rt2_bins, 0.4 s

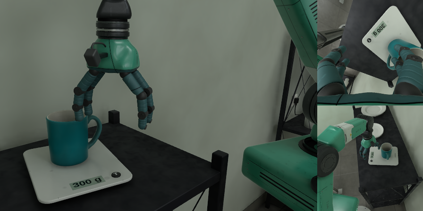R 193 486 1193, 1 0 -100, 64 77 1, 113, tips 18 -64 147, 18 64 147, -18 64 147, -18 -64 146. Camera -324 639 1373, 86 -42 -28, -43 -90 3

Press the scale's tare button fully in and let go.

0 127 127 128 128 128 128 39 128 133 130 128 126 129 128 126 129 128 129 129
